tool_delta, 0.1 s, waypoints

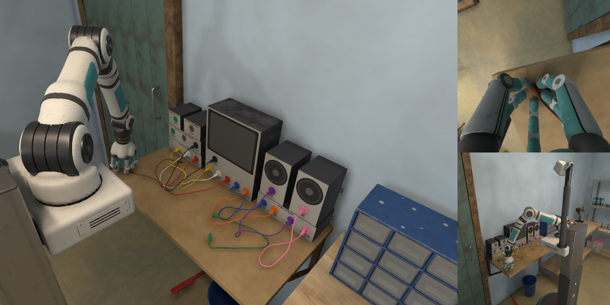R -424 832 1091, -12 99 5, 92 13 -38, 28, tips 0 -22 146, 21 -7 147, 13 18 146, -13 18 146, -21 -6 146. Base. Camera 853, 4 55 83, 100 -7 0

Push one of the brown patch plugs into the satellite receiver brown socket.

R500501506500500500499t500500500i499500500m500500500r500500500l500500500 B500500500
